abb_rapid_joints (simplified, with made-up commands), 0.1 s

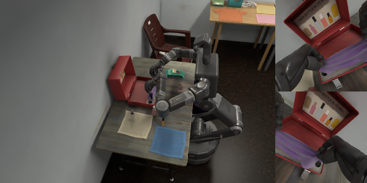R joints 68 34 -60 124 40 -100 71, 465 -87 879, -1 8 -100, 100 0 -1, 0, tips 16 35 124, 21 50 125, 7 50 125, -12 47 121, -28 49 109. L joints 85 40 -79 124 48 -88 83, 466 93 880, 0 -9 -100, -100 -1 0, 0, tips 17 -36 125, 22 -52 126, 2 -49 125, -13 -46 122, -28 -49 109. Torso joints 212. Base. Camera 177 1463 2257, 20 -68 -71, -97 -24 -4
T_ROB_R: MoveAbsJ [67.8,33.9,-59.5,123.9,40.2,-99.7,71.4], v10, fine, tool0;
T_ROB_R: g_MoveTo 0.2;
T_ROB_R: Set_thumb [15.5,34.8,124.4];
T_ROB_R: Set_index [21.5,49.7,125.5];
T_ROB_R: Set_middle [6.9,50.2,125.2];
T_ROB_R: Set_ring [-12.5,47.3,121.2];
T_ROB_R: Set_little [-27.6,48.6,109.4];
T_ROB_L: MoveAbsJ [84.6,40.2,-78.6,124.4,47.8,-88.4,82.9], v10, fine, tool0;
T_ROB_L: g_MoveTo 0.0;
T_ROB_L: Set_thumb [16.7,-36.2,125.3];
T_ROB_L: Set_index [22.2,-52.2,126.2];
T_ROB_L: Set_middle [2.3,-48.7,125.0];
T_ROB_L: Set_ring [-12.5,-46.5,121.8];
T_ROB_L: Set_little [-27.7,-49.2,109.2];
Set_torso [212.0];
Set_base [0.0,0.0,0.0];

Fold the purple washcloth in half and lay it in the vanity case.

T_ROB_R: MoveAbsJ [67.0,33.9,-60.0,121.9,39.0,-97.5,70.3], v80, fine, tool0;
T_ROB_R: g_MoveTo 0.0;
T_ROB_R: Set_thumb [21.6,78.9,99.5];
T_ROB_R: Set_index [17.4,23.2,110.9];
T_ROB_R: Set_middle [4.8,38.2,118.2];
T_ROB_R: Set_ring [-12.4,47.6,121.2];
T_ROB_R: Set_little [-27.5,49.4,109.4];
T_ROB_L: MoveAbsJ [83.6,39.9,-79.1,122.4,46.5,-86.7,81.9], v80, fine, tool0;
T_ROB_L: Set_thumb [21.7,-83.9,97.2];
T_ROB_L: Set_index [17.3,-23.2,111.2];
T_ROB_L: Set_middle [4.9,-37.4,119.0];
T_ROB_L: Set_ring [-12.5,-47.2,121.7];
T_ROB_L: Set_little [-27.5,-49.5,109.1];
